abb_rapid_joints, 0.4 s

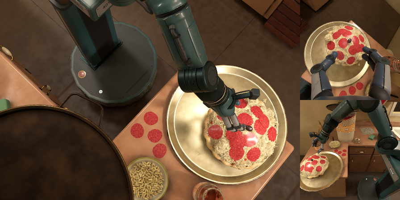R joints 3 13 30 99 53 30 -12, 661 -49 216, 57 24 -78, 62 -76 22, 55, tips 0 -35 122, 10 34 123, -10 34 123. Torso joints 816. Camera 580 -305 972, -15 16 -97, 74 68 0
MoveAbsJ [3.4,12.9,29.7,99.4,52.6,29.8,-11.5], vmax, fine, tool0;
g_MoveTo 55.2;
Set_thumb [0.0,-35.4,122.3];
Set_index [9.7,34.0,123.1];
Set_middle [-9.7,34.3,123.0];
Set_torso [816.1];

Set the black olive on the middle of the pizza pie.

MoveAbsJ [4.0,13.6,26.5,101.7,51.0,31.4,-10.8], vmax, fine, tool0;
g_MoveTo 55.5;
Set_thumb [0.0,-35.3,122.1];
Set_index [9.7,34.4,123.1];
Set_middle [-9.7,34.8,122.6];
